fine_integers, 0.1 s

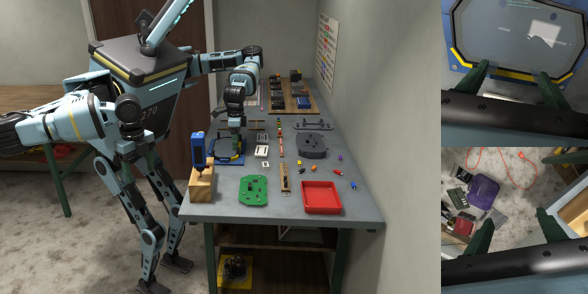R 352 -376 144, 1 0 -100, 17 99 0, 70. L 417 113 47, 0 0 -100, -39 92 0, 81. Base. Camera 1018 -986 650, -47 76 -44, 86 51 -4
35219,-37601,14412,2663,31248,54,7000,41743,11332,4723,6319,-30746,46,8076,0,0,0

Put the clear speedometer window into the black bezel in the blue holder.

35198,-37573,14433,2664,31248,55,7000,41745,11334,4223,6319,-30738,47,7077,-16,-5,0
